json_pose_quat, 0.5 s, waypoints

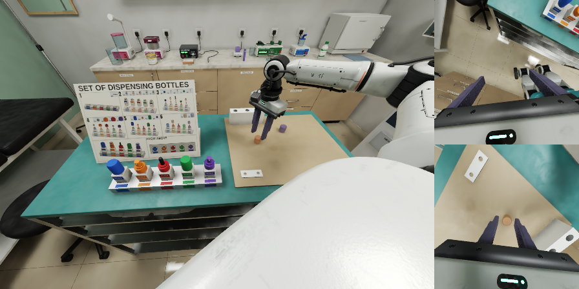R 407 -464 70, 0 0 -100, 100 -2 0, 45. L 330 310 250, 0 0 -100, 0 -100 0, 128. Base. Head -36 46. Camera 135 -48 481, 56 -41 -72, -59 -81 0
{"right": {"position": [0.407, -0.464, 0.070], "rotation": [0.001, -0.716, -0.698, -0.001], "gripper": 0.045}, "left": {"position": [0.330, 0.310, 0.250], "rotation": [0.001, 1.000, 0.001, 0.000], "gripper": 0.128}, "base": [0.000, 0.000, 0.000], "head": [-0.627, 0.803]}

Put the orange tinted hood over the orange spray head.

{"right": {"position": [0.408, -0.474, 0.068], "rotation": [-0.003, -0.716, -0.698, 0.000]}}
